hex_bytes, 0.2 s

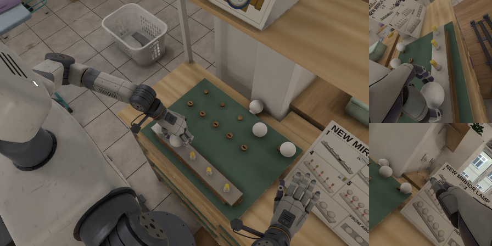R 205 887 232, 27 88 38, 51 -47 72, 30, tips 55 104 75, 27 143 97, 4 153 102, -17 145 97, -40 123 85. L -137 943 501, -1 100 -1, -92 -1 40, 60, tips 15 -9 124, 24 -84 125, 6 -85 125, -10 -41 66, -21 -40 59. Base. Camera 1022, -10 85 52, 99 12 0

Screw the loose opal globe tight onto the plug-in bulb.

800800800800800800B0E8008008008008008008008008008008008008008008007F18078047EB7FF33B5EA800800800800800800800800800800800800800800800800800800
